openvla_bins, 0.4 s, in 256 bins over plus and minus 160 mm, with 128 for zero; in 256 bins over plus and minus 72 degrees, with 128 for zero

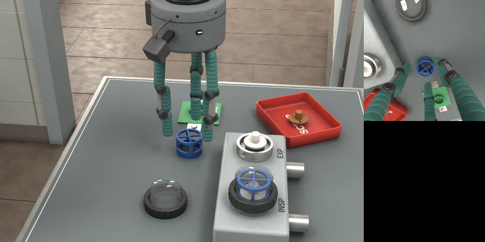R 13 3 830, 2 84 54, -97 16 -21, 54. Camera 505, -2 -84 -54

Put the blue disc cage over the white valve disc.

128 128 129 128 128 128 108
